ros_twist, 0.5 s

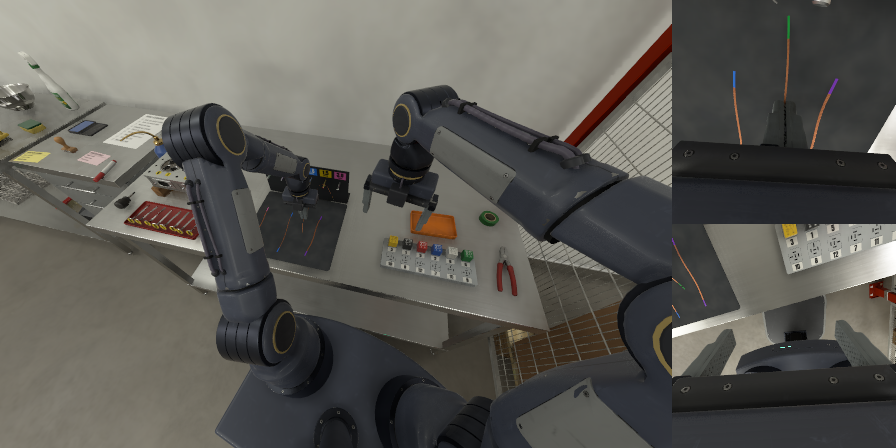R 374 49 1160, 0 0 -100, 0 -100 0, 110. L 463 358 898, 0 0 -100, 26 -96 0, 1. Camera 40 33 1546, 54 25 -80, 42 -91 0

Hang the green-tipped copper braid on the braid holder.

right_twist: {linear: {x: 0.000, y: 0.000, z: 0.000}, angular: {x: 0.00, y: 0.00, z: 0.00}}
right_gripper: {position: 0.110}
left_twist: {linear: {x: 0.003, y: 0.052, z: 0.148}, angular: {x: 0.00, y: -0.01, z: 0.67}}
left_gripper: {position: 0.003}
